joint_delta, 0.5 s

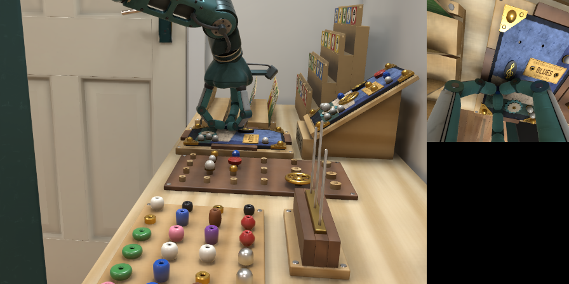R joints 0 -14 87 37 -48 118, 325 48 14, 0 0 -100, -73 -69 0, 8, tips 0 -13 136, 11 6 137, -11 6 137. Torso joints 827. Base. Camera -111 -777 248, 42 86 -27, 90 -44 2

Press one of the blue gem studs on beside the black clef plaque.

R495500495495508502492t500501499i498498499m502497498 B500500500
